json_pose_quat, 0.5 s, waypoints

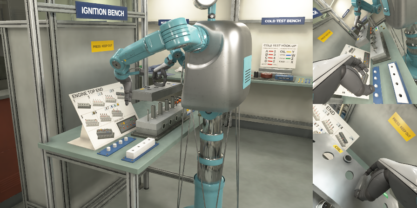R 387 -125 247, 0 -1 -100, 100 0 0, 30, tips 16 15 124, 16 76 125, 6 45 63. L 274 398 263, 0 0 -100, -50 86 0, 41, tips 15 -19 125, 24 -75 125, 6 -75 125. Base. Camera -441 1443 572, 46 -85 -25, -88 -48 0
{"right": {"position": [0.387, -0.125, 0.247], "rotation": [0.003, 0.707, 0.707, -0.002], "gripper": 0.030, "thumb": [0.016, 0.015, 0.124], "index": [0.016, 0.076, 0.125], "middle": [0.006, 0.045, 0.063]}, "left": {"position": [0.274, 0.398, 0.263], "rotation": [0.001, -0.260, 0.966, -0.002], "gripper": 0.041, "thumb": [0.015, -0.019, 0.125], "index": [0.024, -0.075, 0.125], "middle": [0.006, -0.075, 0.125]}, "base": [0.000, 0.000, 0.000]}

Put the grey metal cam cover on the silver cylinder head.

{"right": {"position": [0.325, -0.055, 0.243], "rotation": [0.001, 0.707, 0.707, 0.000], "gripper": 0.015, "thumb": [0.017, 0.040, 0.119], "index": [0.018, 0.051, 0.119]}, "left": {"position": [0.273, 0.398, 0.264], "gripper": 0.042, "thumb": [0.015, -0.018, 0.125]}}
